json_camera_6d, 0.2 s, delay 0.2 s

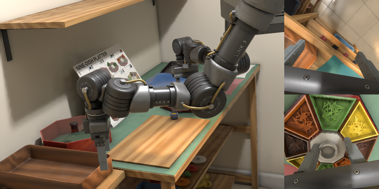R 198 -16 1988, 10 94 32, -98 15 -15, 54. L -103 171 1235, 10 94 31, 2 31 -95, 110. Base. Camera 695, -10 -94 -31
{"right": {"position": [0.198, -0.016, 1.988], "rotation": [0.192, 0.294, -0.936, -0.976, 0.155, -0.152], "gripper": 0.054}, "left": {"position": [-0.103, 0.171, 1.235], "rotation": [0.995, -0.104, -0.011, 0.023, 0.312, -0.950], "gripper": 0.110}, "base": [0.000, 0.000, 0.000]}

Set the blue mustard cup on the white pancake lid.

{"right": {"position": [0.165, 0.014, 1.910], "rotation": [0.192, 0.292, -0.937, -0.976, 0.154, -0.153], "gripper": 0.053}, "left": {"position": [-0.103, 0.172, 1.235], "rotation": [0.995, -0.104, -0.010, 0.023, 0.312, -0.950], "gripper": 0.110}, "base": [0.000, 0.000, 0.000]}
